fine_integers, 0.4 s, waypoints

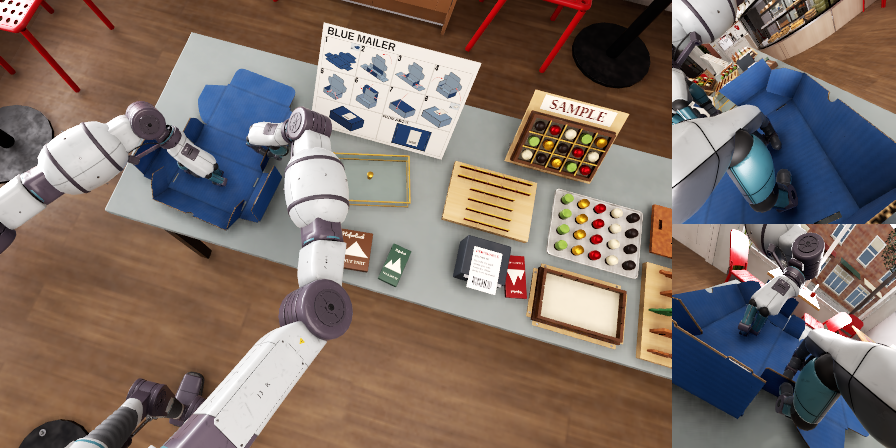R 847 -90 852, 3 9 -100, 10 99 9, 0, tips 24 47 133, 28 66 135, 9 54 83. L 738 66 799, 0 0 -100, 9 100 0, 22, tips 24 -29 131, 25 -88 132, 9 -54 90. Base. Camera 376 -411 1936, 29 6 -96, 29 -96 2
84736,-9008,85151,1507,31049,1365,0,2443,4705,13265,2770,6562,13529,893,5390,8278,73823,6641,79876,1420,31348,-8,2185,2365,-2896,13096,2541,-8817,13174,881,-5424,8965,0,0,0

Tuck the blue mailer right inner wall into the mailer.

81994,-7554,85871,1662,30145,-2430,0,2621,5979,12586,3071,5186,12691,894,5478,7890,73657,6933,78104,1452,31376,69,2473,2418,-2754,13294,2435,-9039,13494,879,-5423,8951,-5,-2,2
